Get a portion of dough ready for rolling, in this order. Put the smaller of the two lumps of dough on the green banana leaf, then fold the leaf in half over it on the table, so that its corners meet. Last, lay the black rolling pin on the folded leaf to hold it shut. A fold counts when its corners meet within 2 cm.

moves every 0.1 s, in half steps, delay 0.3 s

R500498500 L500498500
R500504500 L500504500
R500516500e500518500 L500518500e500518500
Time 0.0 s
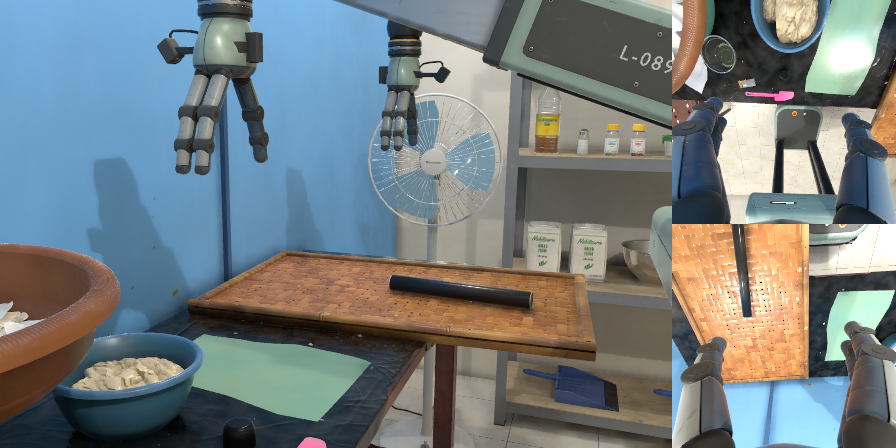C511 R534518545500600500465500406126t500425646i512574647m488574647e552465531 L474516431500600500535500594126t500575645i512426647m488426647e497463423

R501536499e500536500 L500536500e501538499
R501552499e501552499 L500552500e500552500
R500552500e500552500 L500552500e501552499
R500550500e500550500 L501550499e501552499
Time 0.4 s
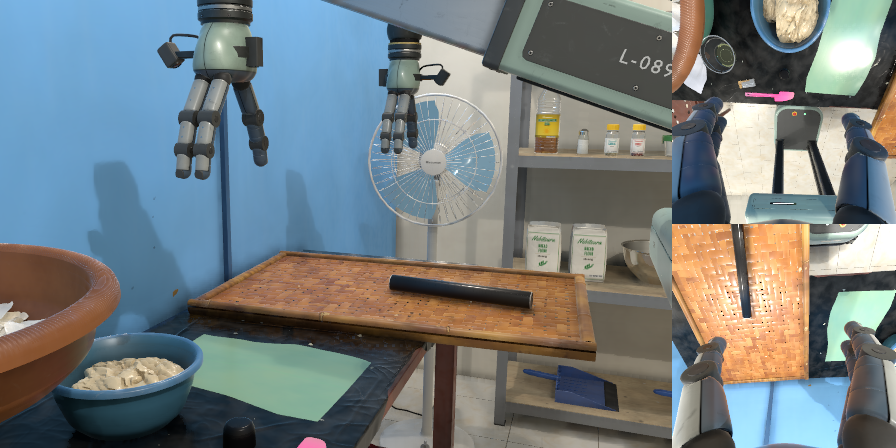C511 R534520545500600500465500406126t500425646i512574647m488574647e552466531 L474518431500600500535500594126t500575645i512426647m488426647e496464423

R500548500e500550500 L501548499e501550499
R500544500e500546500 L501544499e500546500
R499532499e500536500 L500532500e500534500
hold
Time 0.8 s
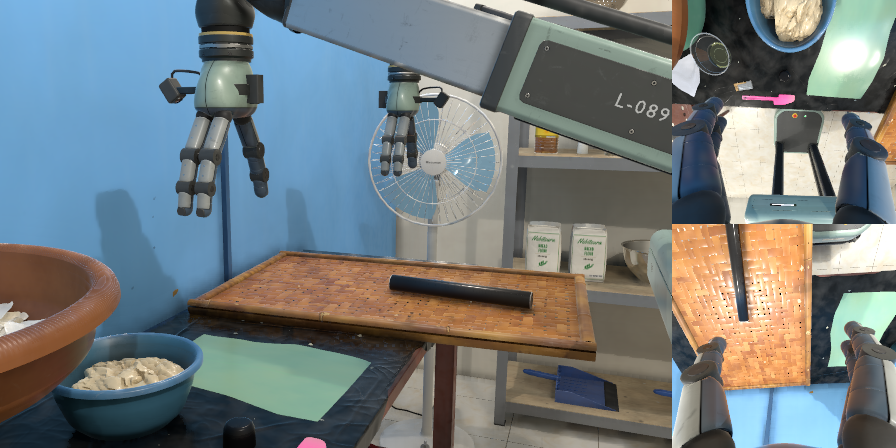C511 R534530545500600500465500406126t500425646i512574647m488574647e552476531 L474528431500600500535500594126t500575645i512426647m488426647e497474423

hold
hold
hold
hold
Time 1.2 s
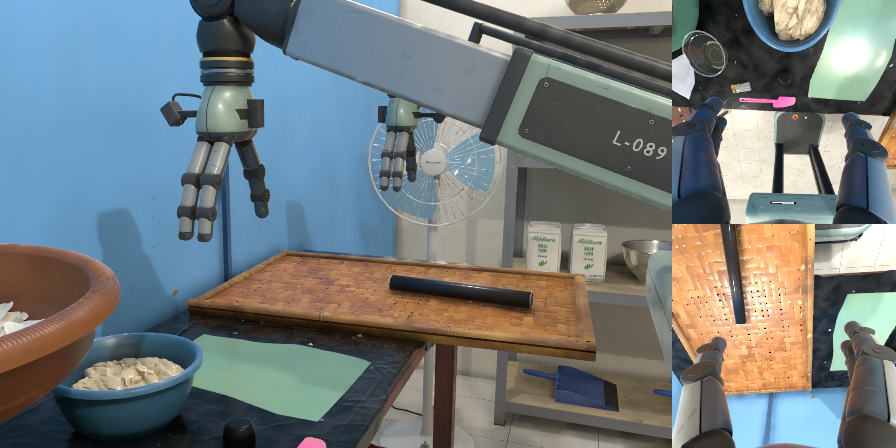C511 R534535545500600500465500406126t500425646i512574647m488574647e552483531 L474533431500600500535500594126t500575645i512426647m488426647e497481423

hold
L497508500499508501500t500498501i500501501m500501501
L495516503496516504500t500493503i500506502m500506502
L492524503492526506500t500496501i500503501m500503501
L490528505491532508500t500487504i500510503m500510503
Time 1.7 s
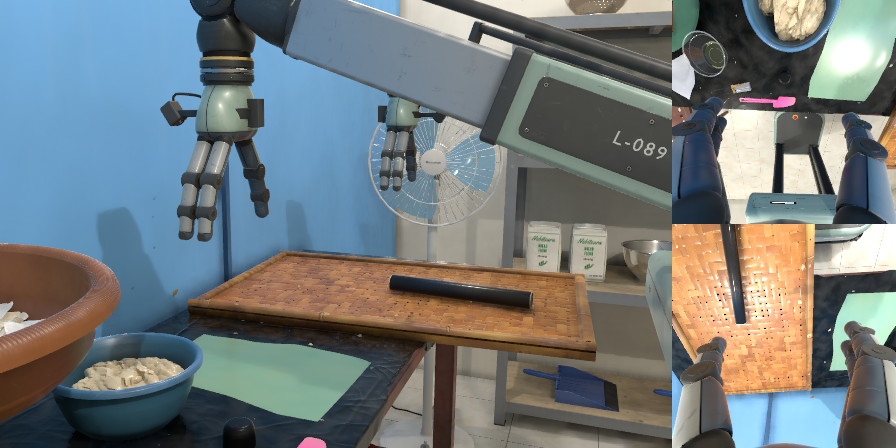C511 R534535545500600500465500406126t500425646i512574647m488574647e552483531 L474533431500600500535500594126t500575645i512426647m488426647e497480423

L488532505489536509500t500500498i500501499m500501499
L488534505489536509500t500500498i500501499m500501499
L488536505489536509500t500503497i500499498m500499498
L489534506489538509500t500499499i500501499m500501499
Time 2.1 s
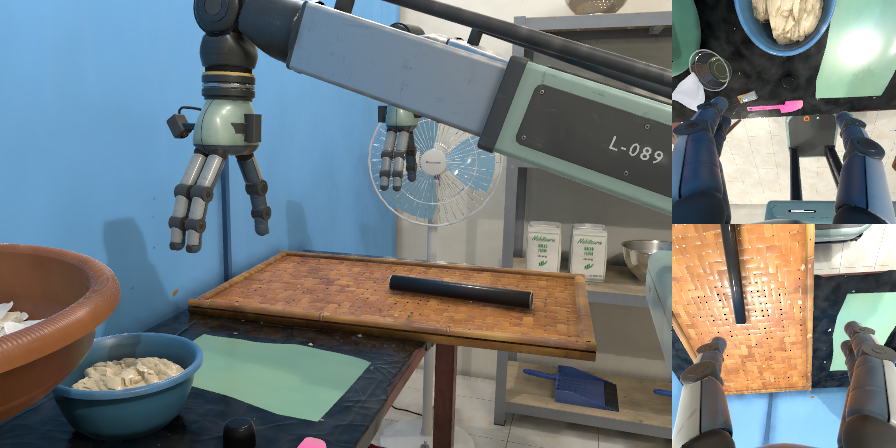C511 R534535545500600500465500406126t500425646i512574647m488574647e552483531 L473538432496600496550506586117t500567648i512432649m488432649e497484425

L488534505489538509500t500497499i500503499m500503499
L486534506491536508500t500496499i500509499m500509499
L485532505491536508500t500496500i500504500m500504500
L483534507489536509500t500492500i500504500m500504500
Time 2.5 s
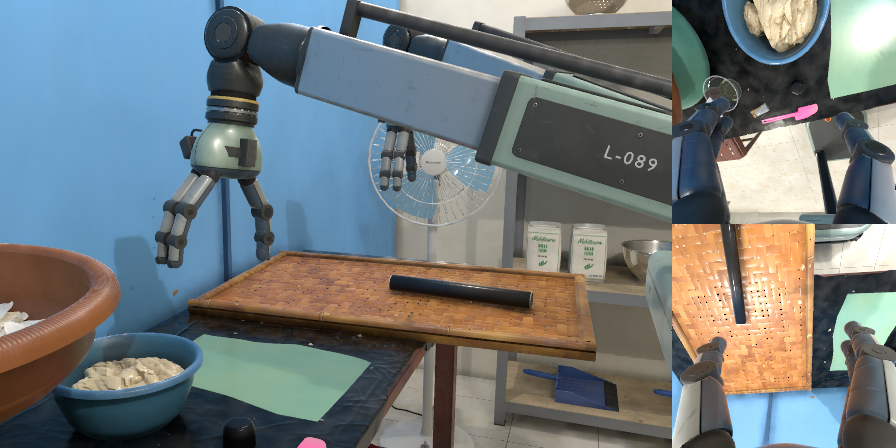C511 R534535545500600500465500406126t500425646i512574647m488574647e552483531 L470545433489599490568515572117t500568646i512433647m488433647e499490429

L480532504489536509500t500498500i500505500m500505500
L479532505489536509500t500493500i500504500m500504500
L475532504489536509500t500496500i500504500m500504500
L471532506488536508500t500492500i500505500m500505500
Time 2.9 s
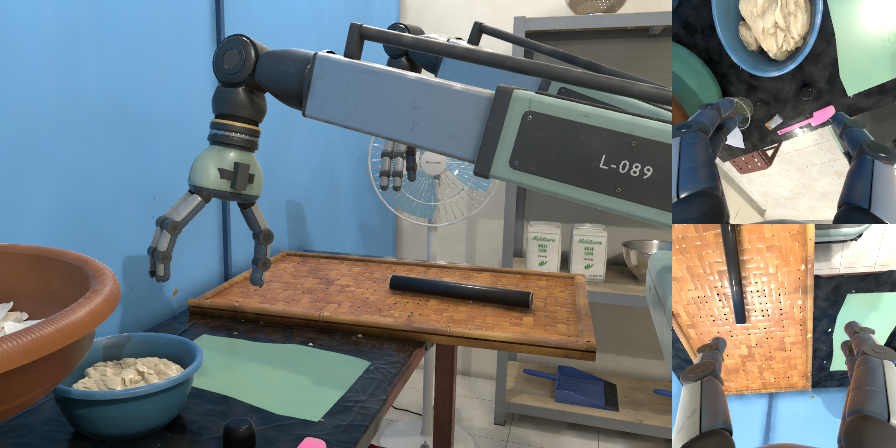C511 R534535545500600500465500406126t500425646i512574647m488574647e552483531 L467551434481597487582523553105t500561646i512439647m488439647e500496431

L465536506486536506500t500496500
L458538508482536505500t500494500i500504500m500504500
L452538508480534504500t500499500i500505500m500505500
L448538507480534504500t500494500i500505500m500505500
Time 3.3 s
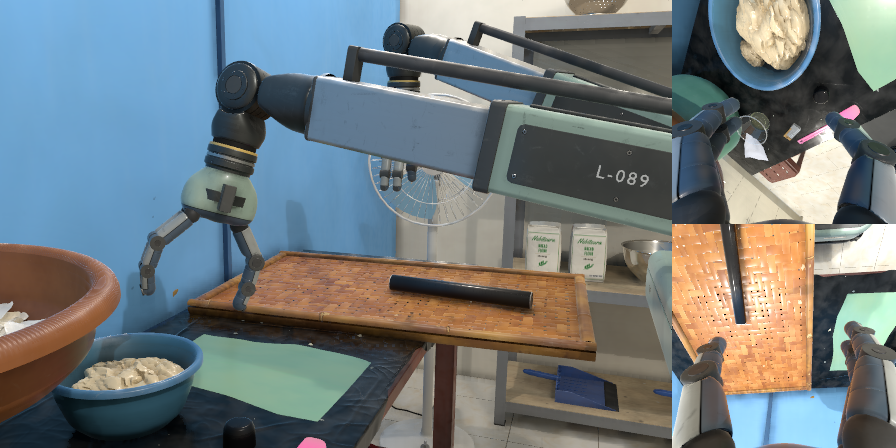C511 R534535545500600500465500406126t500425646i512574647m488574647e552483531 L462557435473595485590530531093t500555646i512445647m488445647e501502433

L442538507480534504500t500494500i500505500m500505500
L440538508480534504500t500493500i500505500m500505500
L438536506479534505500t500494500i500505500m500505500
L438534506479534505500t500495500i500505500m500505500
